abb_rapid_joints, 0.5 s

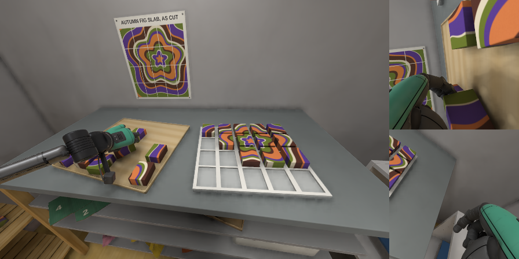R joints 152 91 -107 117 88 -87 27, 450 -380 226, 0 1 -100, 100 0 0, 40, tips 15 9 124, 15 84 125, 6 44 74, -9 40 66, -21 39 60. L joints 127 100 -121 128 30 -51 2, 513 452 59, 39 68 -62, -87 50 0, 71, tips 16 -4 125, 24 -90 125, 7 -90 125, -10 -40 58, -21 -40 53. Torso joints 184. Base. Head 18 21. Camera 179 29 390, 80 29 -53, 30 -95 -6
T_ROB_R: MoveAbsJ [152.0,90.7,-106.7,116.9,88.4,-87.0,26.5], vmax, fine, tool0;
T_ROB_R: g_MoveTo 40.0;
T_ROB_R: Set_thumb [15.2,8.8,124.5];
T_ROB_R: Set_index [14.7,84.2,125.3];
T_ROB_R: Set_middle [6.2,43.5,74.1];
T_ROB_R: Set_ring [-9.5,40.4,65.9];
T_ROB_R: Set_little [-21.3,39.3,59.5];
T_ROB_L: MoveAbsJ [126.5,100.2,-121.2,127.7,29.8,-50.6,2.0], vmax, fine, tool0;
T_ROB_L: g_MoveTo 71.0;
T_ROB_L: Set_thumb [15.7,-4.0,124.9];
T_ROB_L: Set_index [23.7,-90.0,125.4];
T_ROB_L: Set_middle [6.6,-90.0,125.1];
T_ROB_L: Set_ring [-9.6,-40.4,58.1];
T_ROB_L: Set_little [-21.1,-39.5,52.8];
Set_torso [183.9];
Set_base [0.0,0.0,0.0];
Set_head [18.0,21.0];

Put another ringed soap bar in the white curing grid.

T_ROB_R: g_MoveTo 39.6;
T_ROB_R: Set_thumb [15.2,9.1,124.5];
T_ROB_R: Set_index [14.7,84.1,125.3];
T_ROB_R: Set_middle [6.2,43.5,74.4];
T_ROB_R: Set_ring [-9.5,40.4,65.4];
T_ROB_R: Set_little [-21.2,39.3,59.6];
T_ROB_L: MoveAbsJ [128.3,97.8,-115.6,120.0,56.7,-51.1,-1.6], vmax, fine, tool0;
T_ROB_L: g_MoveTo 56.2;
T_ROB_L: Set_thumb [15.7,-22.0,123.9];
T_ROB_L: Set_index [22.6,-81.4,125.8];
T_ROB_L: Set_middle [6.3,-81.7,124.3];
T_ROB_L: Set_ring [-10.1,-41.3,56.9];
T_ROB_L: Set_little [-21.1,-40.6,51.6];
Set_base [-0.1,0.0,0.0];
